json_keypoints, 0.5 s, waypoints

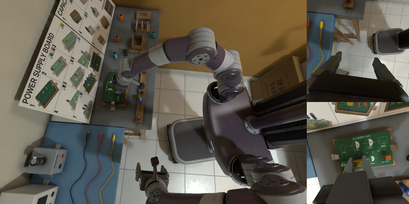R 583 -276 54, 32 -7 -95, -21 -98 0, 28. L 468 125 91, 3 -36 -93, -96 24 -13, 94. Base. Camera 489 63 772, -10 -32 -94, -99 13 6
{"right": {"points": [544.9, -267.5, 167.6, 588.1, -252.2, 54.1, 578.3, -299.1, 54.2]}, "left": {"points": [463.7, 168.1, 203.2, 412.8, 138.6, 84.1, 522.4, 111.0, 98.7]}, "base": [0.0, 0.0, 0.000]}

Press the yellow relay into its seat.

{"right": {"points": [544.9, -267.7, 160.7, 585.2, -266.1, 47.2, 581.1, -285.8, 47.3]}, "left": {"points": [463.9, 168.2, 203.1, 413.0, 138.8, 84.0, 522.6, 111.1, 98.5]}, "base": [0.2, -0.1, 0.000]}
